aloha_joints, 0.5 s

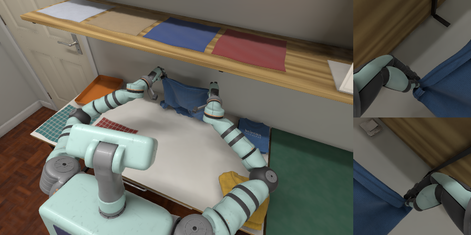R joints 89 56 -53 99 25 -59 90, 721 -110 1103, 80 17 -58, 56 12 82, 0, tips 10 32 104, 18 41 105, 3 43 106. L joints 78 53 -37 100 27 -58 75, 721 141 1102, 80 -17 -58, -57 12 -82, 0, tips 12 -33 104, 18 -42 106, 4 -39 105. Torso joints 147. Base. Camera 7 -189 1641, 64 22 -74, 38 -92 5
[1.365, 0.929, -0.649, 1.742, 0.479, -1.011, 1.307, 0.00, 0.012, -0.033, 0.104, 0.018, -0.042, 0.106, 0.004, -0.039, 0.105, 1.556, 0.980, -0.928, 1.730, 0.441, -1.036, 1.563, 0.00, 0.010, 0.032, 0.104, 0.018, 0.041, 0.105, 0.003, 0.043, 0.106, 0.147, 0.000, 0.000, 0.000]

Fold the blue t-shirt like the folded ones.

[1.296, 1.008, -0.659, 1.954, 0.668, -1.232, 1.388, 0.00, 0.019, -0.072, 0.079, 0.014, -0.014, 0.088, 0.005, -0.026, 0.096, 1.513, 1.053, -0.946, 1.941, 0.641, -1.235, 1.617, 0.00, 0.019, 0.070, 0.080, 0.015, 0.015, 0.088, 0.004, 0.028, 0.096, 0.147, 0.000, 0.000, 0.000]
